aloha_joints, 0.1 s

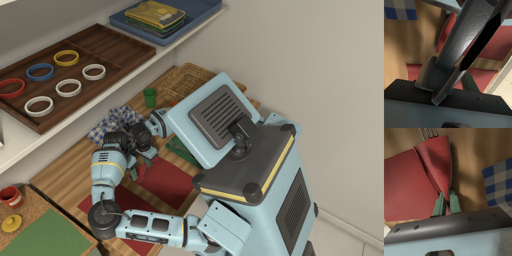R joints 122 -1 -91 69 95 -90 -20, 526 65 817, -10 0 -100, 100 0 -10, 11. L joints 130 35 -92 91 105 -98 -33, 523 183 874, -20 0 -98, -98 0 20, 57. Torso joints 305. Base. Camera 11 573 1867, 33 -58 -74, -83 -56 7
[2.263, 0.619, -1.608, 1.594, 1.828, -1.704, -0.580, 0.52, 2.137, -0.026, -1.588, 1.196, 1.650, -1.580, -0.347, 0.10, 0.305, 0.000, 0.000, 0.000]

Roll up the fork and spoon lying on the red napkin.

[2.263, 0.618, -1.608, 1.593, 1.828, -1.704, -0.580, 0.52, 2.136, -0.026, -1.588, 1.196, 1.649, -1.578, -0.346, 0.05, 0.305, 0.000, 0.000, 0.000]
